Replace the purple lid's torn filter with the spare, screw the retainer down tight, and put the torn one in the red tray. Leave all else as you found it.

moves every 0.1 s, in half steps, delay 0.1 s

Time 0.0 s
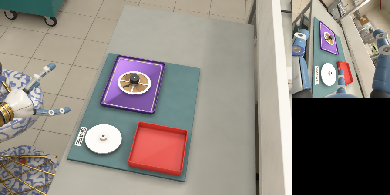C546 R442716461565511575571456444142t500418647i571541647m429541647e379652467

hold
B504502500
B513508500
B525516500
B534522500
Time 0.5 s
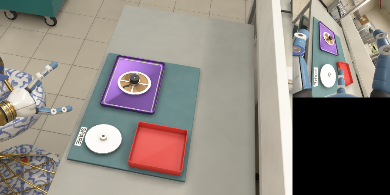C546 R445716463565510575571456444142t500418647i571541647m429541647e380652469

B538524501
B535521501
B527516500
B515509500
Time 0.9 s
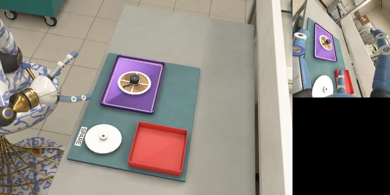C546 R458716476565511575571456445142t500418647i571541647m429541647e393652481

hold
hold
hold
hold
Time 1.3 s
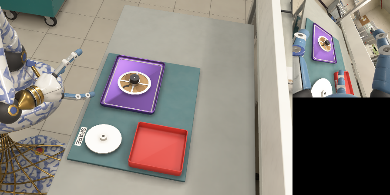C546 R459716478565511575571456445142t500418647i571541647m429541647e396652485

hold
hold
R511502506509502520500t500503500i497499500m503499500
R523504512519506542500t500509500i493496500m507496500
R534506517527512560500t500512500i490494500m510494500
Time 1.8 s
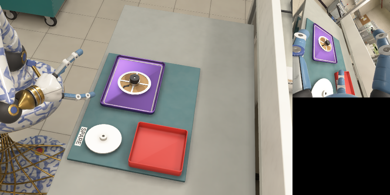C546 R460716478565512575573462443142t500419647i570541647m430541647e396652485

R542508520531516574500t500510500i491494500m509494500
R554510526532522584500t500508500i491495500m509495500
R562512531531530592500t500506500i491495500m509495500
R568514537526536591500t500505500i491495500m509495500
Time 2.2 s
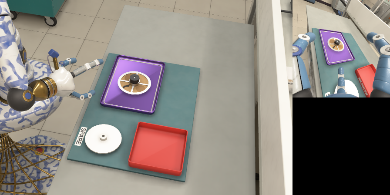C546 R469718482562529572572514432119t500432647i559534647m441534647e400649493

R569516541523542589500t500505500i491495500m509495500
R570516543515546586500t500507500i491495500m509495500
R569516546509550582500t500508500i491494500m509494500
R568518548502554576500t500508500i491494500m510494500
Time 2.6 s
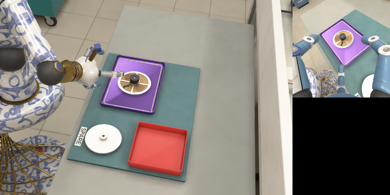C546 R483722490554556563525560424098t500439647i548528647m452528647e402648504

R567520551494556573500t500508500i490494500m510494500
R560522554487556568500t500508500i491495500m505497500
R556522560481558564500t500508500i495498500m505498500
R545526565475554555500t500510500i497498500m504498500
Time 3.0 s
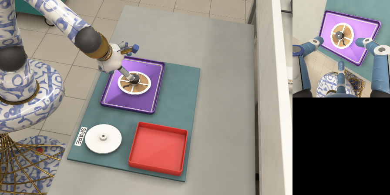C546 R497728500536583543462555426075t500449647i537521647m463521647e405648507

R538530569471550548500t500503499i495497499m505497499
R530538561472544539500t500512498i483490495m518490495e572520470
R523546551471538533500t500504500i500500499m501500500
R517548532475530522500t500509499i494497498m507496498
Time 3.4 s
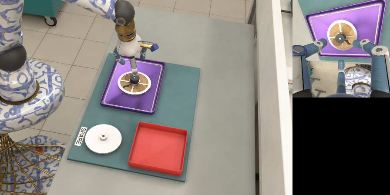C546 R504734514514598517424521439058t500458646i530517646m470518646e417651502

R509546520479522516500t500499501i509505502m492505502
R502538510485514511500m494503501
R502528504492508506500
R500514500
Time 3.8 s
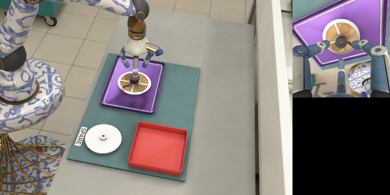C546 R506744519501600501413501451056t500463647i531518646m469518646e430655501

Rt500499500
hold
hold
hold
R499516503t500503500i498499500m502499500
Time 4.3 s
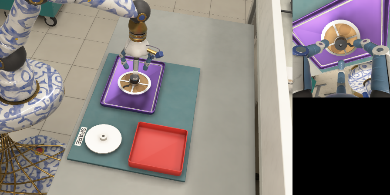C546 R506746519500600500412500452061t500461647i534519646m467519647e431656501

R497532503500502500500t500505500i496498500m504498500
R499538503t500505500
R499536503502502499500t500506500i496498500m504498500e511506504
R501526502502502499500t500505500i496498500m504497500e507504506
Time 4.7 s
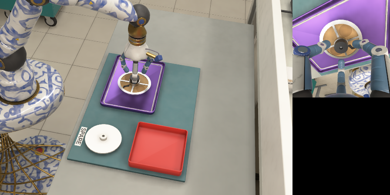C546 R506751519500600500412500453054t500465647i531518646m470518647e433657501

R501516502t500506500i496498500m504497500
Rt500505500i496498500m504498500
Rt500505500i496498500m504498500
Rt500505500i496498500m504498500
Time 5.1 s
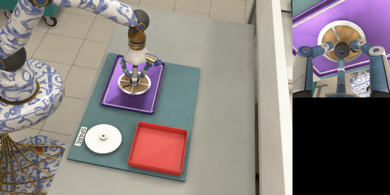C546 R506756519500600500411501454043t500472647i527516646m474515646e434657501

Rt500505500i496498500m504498500
Rt500505500i496497500m504498500
Rt500505500i496497500m504498500
Rt500500499i496497500m500499500
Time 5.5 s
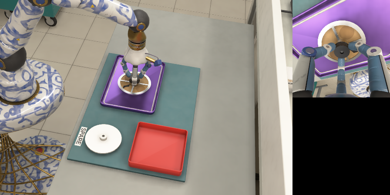C546 R506755519501600500411501454033t500477647i522513646m478513647e434657501

R499500498500494500500t500511495i487493494m513492494
R499500498500456500500t500522488i475485484m526485484
R500500500500412500500t500524488i473485483m529484482
R500500500500390500500i476485484m528486483e504506474
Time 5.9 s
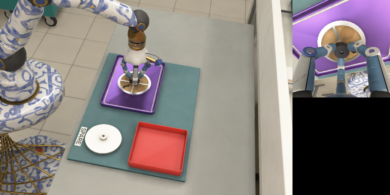C546 R506756519501600500418501443029t500479646i519512646m479511646e434657501

R499498498500388500500t500525487i473483482m531484481
R499498498500388500500t500527485i470480479m534482477
R499500498500386500500t500528483i469480477m535482475e504510470
R501500497500388500500
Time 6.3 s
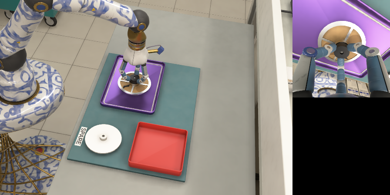C546 R506756520501600500485501401028t500480646i519512646m479511646e435659496

R501500497500386500500e506514464
R502500499500388500500
R502500499500388500500e507518462
R502500499500388500500
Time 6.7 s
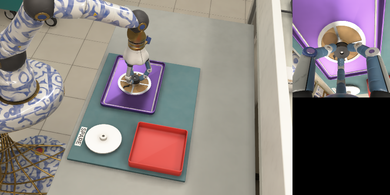C546 R506756519500600501562500422028t500480646i519512645m479511646e436662489

R502500499500386500500e510524460
R504500498500386500500t500528484i470479477
R504500498500386500500e514530458
R503500501500386500500
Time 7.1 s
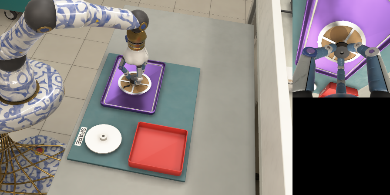C546 R506756519500600501600500492028t500480646i519512645m480511646e438666481

R503500501500388500500e515534460
R501500502500388500500
R501502502500386500500e517540464
R501502502500386500500
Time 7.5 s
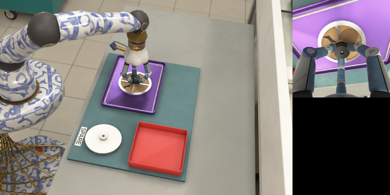C546 R506755519501600501574499567028t500480646i519512645m480511646e441673473

R501502502500388500500e517542470
R500502504498388501500
R500502504498388501500e519542474
R499502503500386500500
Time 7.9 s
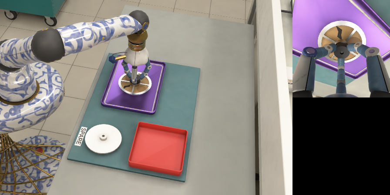C546 R506756519501600500500500600028t500480646i519512645m480511646e444681466

R499502503500386500500
R497502503498386501500e517542484
R497502503498386501500
R496502502499388503500
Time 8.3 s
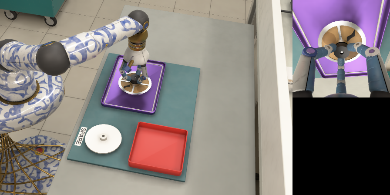C546 R506755519501600500426501568028t500480646i519512645m480511646e447689462

R496502502498386501500e516540486
R496502502498386501500
R496504502499386503500
R498504501499386503500e514538492
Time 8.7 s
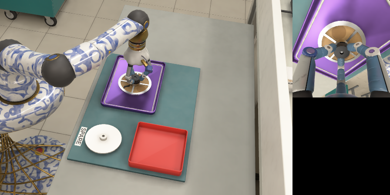C546 R506755519501600501400501492028t500480646i519512645m480511646e450697459

R497504499500394500500
R497504499500432500500
hold
R497504499498496501500
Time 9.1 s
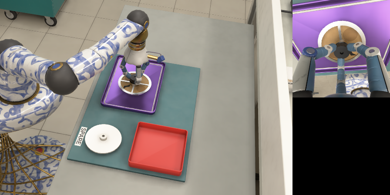C546 R506755520501600501429502430028t500480646i519512645m480511645e452703458

hold
Rt500522489i476483484m528487484
R499502498t500508497i491494496m510495496
R499498498t500499500i500501500m499500500
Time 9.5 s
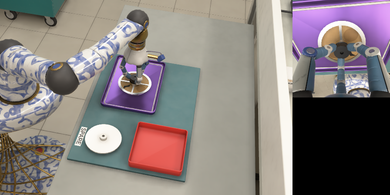C546 R506755520502600501430502428028t500480646i519512645m480511645e452703458

R499498498t500499500i501501500
R500496500501508502500t500499500i501501500m499501500
R500496500501546502500t500499500i502501500m499501500e497488503
R500498500500588500500t500494499i505503500m496503500
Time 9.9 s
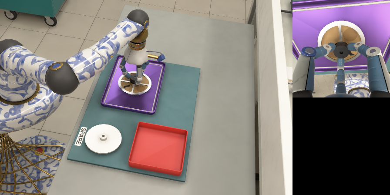C546 R506755519501600501429501430033t500477647i521513646m477512646e452703458

R498500501500610500500t500491499i506503500m494504500e490470507
R498500501500614500500t500493500m495503500
R500500500500612500500m498501500e489468509
R500500500500614500500
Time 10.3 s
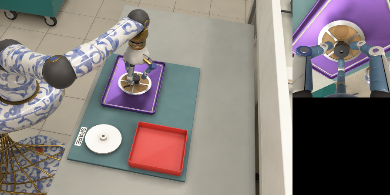C546 R506755519501600501400501493046t500469646i526516646m472516646e450697459

R500500500502614499500m501500500
R500498500502614499500e484464514
R498498501500614500500
R500500500500614500500e487464519
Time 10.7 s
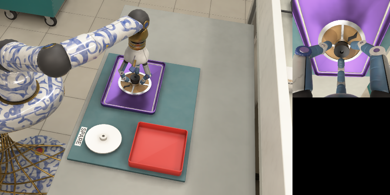C546 R506755519501600501428500569048t500468646i527516646m472516646e447689462

R500498500500614500500
R500498500502614499500
R499500503502614499500e485462524
R498500501502614499500
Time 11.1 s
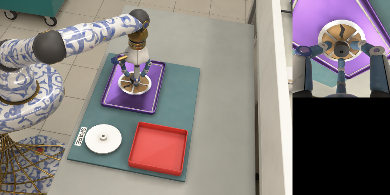C546 R506755519501600500503500600048t500468646i527516646m473516646e444680467

R500500500500612500500
R500498500500614500500e486466533
R500498500502614499500
R500500500502612499500
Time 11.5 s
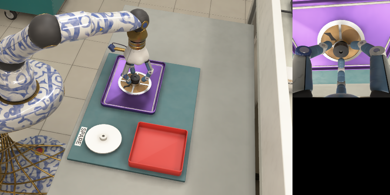C546 R506755520501600500576499565048t500468646i527516646m473516646e441672474

R500498500500612500500e488470536
R500498500500614500500
R500500500502614499500
R498500501502614499500e490478535
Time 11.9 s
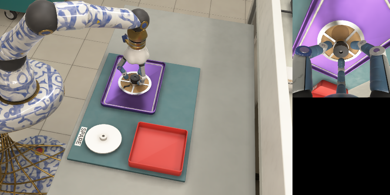C546 R506755519501600500599499489048t500468646i527516646m473516646e438666482

R500500500502612499500
R500500500500612500500
R499498503500614500500e493484534
R500498500500614500500
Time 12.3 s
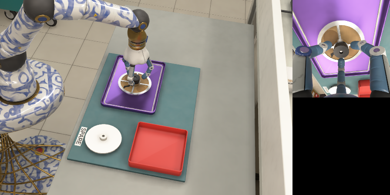C546 R506755519501600500559500419048t500468646i527516646m473516646e436661490

R499500498502614499500
R500500500500614500500
R500498500500612500500e496492524
R500498500500614500500
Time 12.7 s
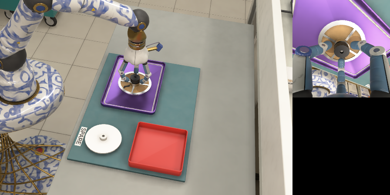C546 R506755519501600501480501402048t500468646i527516646m473516646e435658497

R498500501500614500500
R499500503500606500500
R500500500500566500500
R500498500500526500500
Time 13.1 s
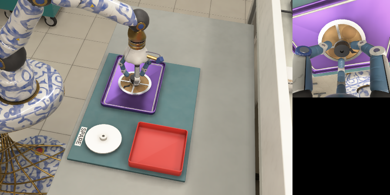C546 R506755520501600501415501447048t500468646i527516646m473516646e434657502

R500500500
hold
Rt500503500i499499500m502499500
R501502497t500508500i494496500m507496500
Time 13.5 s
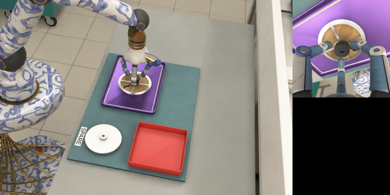C546 R506755519501600501409501458047t500468646i527516646m473516646e434657503

Rt500512500i491494500m510494500
R501502497t500511500i491495500m510494500
Rt500505500i495497500m504498500
Rt500505498i494497498m507496497
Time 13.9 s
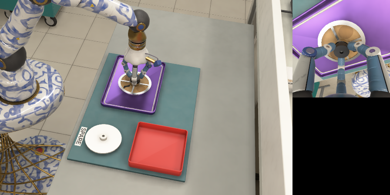C546 R506755519501600501410501457031t500477647i521512647m479512647e434657502

R500502500500492500500t500517492i480489489m521488488
R500502500500454500500t500526485i469482479m532482478
R500500500500412500500t500529483i467480475m534480474
R499500498500390500500e503506477
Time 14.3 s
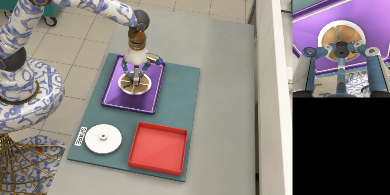C546 R506755519501600501421501438028t500479646i520512646m480511646e434657502

R499498498500388500500
R499498498500388500500
R499498498499386498500m534481475e504508470
R501498497499388498500
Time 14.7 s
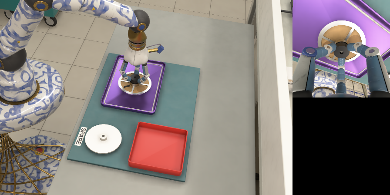C546 R506755519500600501491501400028t500479646i519512646m480511646e435658497

R501498497500386500500
R502498499500386500500e507516466
R502498499500386500500
R502498499500388500500e509518463
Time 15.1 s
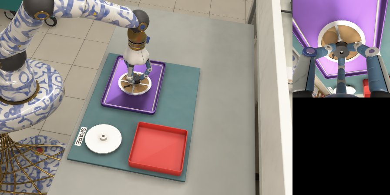C546 R506755519501600501568500426028t500479646i519512646m481511646e436661490

R502498499500388500500
R502498499500386500500e510524460
R503498501499388498500
R503498501500388500500e513530461
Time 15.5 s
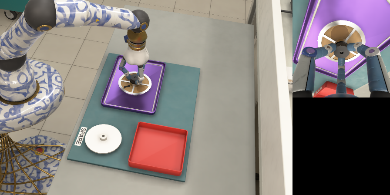C546 R506755519500600501600500500028t500479646i519512646m481511646e438665483

R501498502500388500500
R501498502500386500500e513534461
R499498503500386500500
R501498502500386500500e517538464
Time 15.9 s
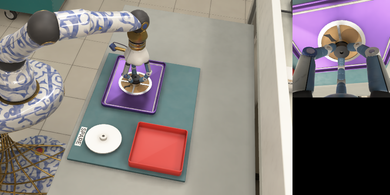C546 R506755519501600501568499573028t500479646i519512646m481511646e440671475

R499498503500386500500
R498498501500386500500e516540468
R498498501498386501500
R498498501498386501500e517540475
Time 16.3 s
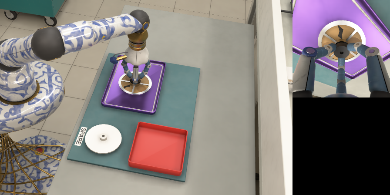C546 R506755519501600501492499600028t500479646i519512646m481511646e443679468

R499498503500388500500
R498498501500388500500
R498498501500386500500e516540482
R498498501498386501500
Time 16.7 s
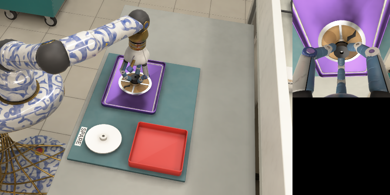C546 R506755519501600501421500562028t500479646i519512646m481511646e447687463

R498498501498386501500e516540486
R498498501498388501500
R497498499500388500500e512538488
R497498499500386500500
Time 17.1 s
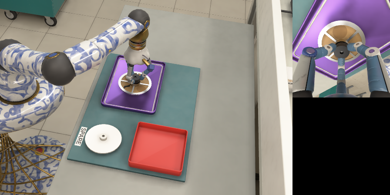C546 R506755519501600500401501484028t500479646i519512646m481511646e450695460

R497498499500394500500
R500498500498432501500e507520497
hold
R500498500500496500500
